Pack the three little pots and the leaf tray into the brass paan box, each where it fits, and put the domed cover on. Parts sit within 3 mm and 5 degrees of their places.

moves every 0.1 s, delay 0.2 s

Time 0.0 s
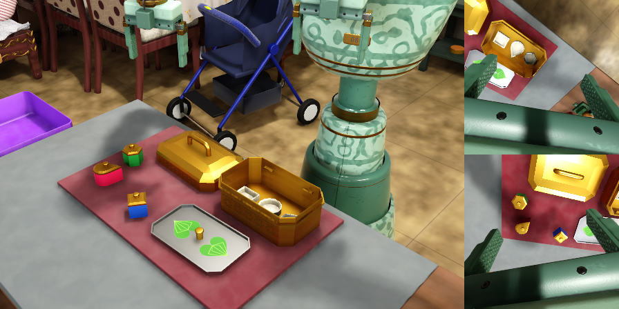C534 R461616512500600501593501464110e464591578 L548600480501600500593500464110e615543453

hold
B500501505
B500505516
R501499500 B500509532
B499513546
B499517558
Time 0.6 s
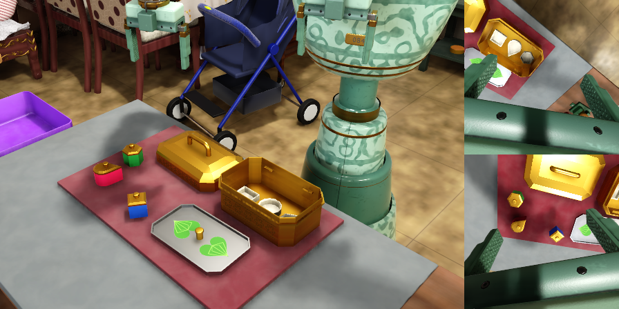C534 R463616508500600501594500467110e465591575 L551600478501600500595499467110e618543454

B499519565
B499519567
B499518565
B499517561
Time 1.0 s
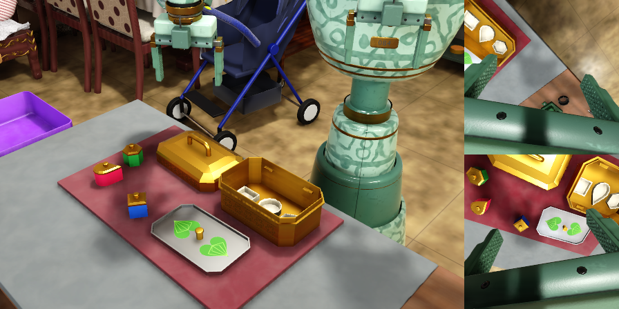C534 R483616484500600501599501484110e471591552 L574600471501600501599500485110e641543459

B499515553
B499511539
B500507524
hold
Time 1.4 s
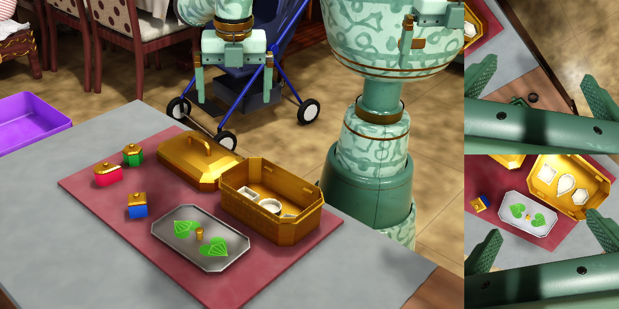C534 R504616466499600501600501502110e481590529 L597600469500600501600500503110e666543469

hold
hold
hold
hold
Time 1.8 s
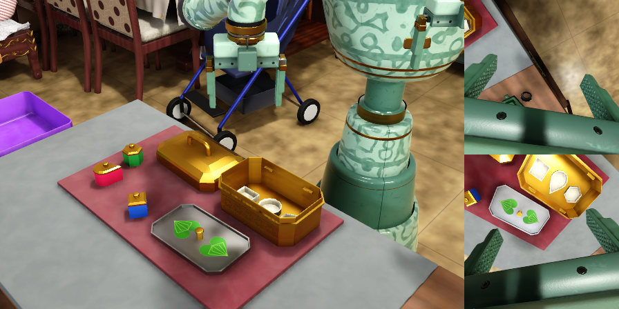C534 R507616463499600501600501505110e484590524 L600600469500600501600500506110e672543472

R492506501500502500460
R482514501500504500460
R473521501500506500460
R466526502500507500460
